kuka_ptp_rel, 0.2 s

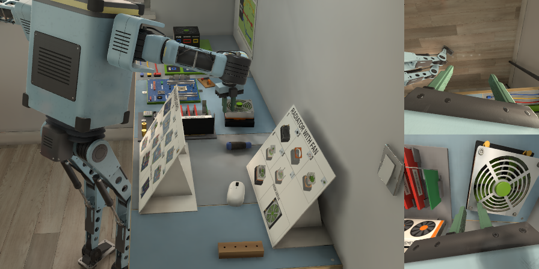R joints 84 70 -91 108 -105 72 162, 406 -393 76, 1 -1 -100, 85 -52 1, 26. L joints 119 104 -94 142 -86 98 -28, 241 419 262, 0 1 -100, 91 41 1, 82. Torso joints 480. Base. Camera -1086 -1295 1021, 70 49 -53, 58 -81 2

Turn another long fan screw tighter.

R: PTP_REL {A1 0.30, A2 0.18, A3 0.28, A4 0.28, A5 0.14, A6 0.32, A7 -1.88}
R: GRIP(25.9)
L: PTP_REL {A1 -0.10, A2 -0.13, A3 -0.13, A4 -0.13, A5 -0.10, A6 -0.09, A7 0.00}
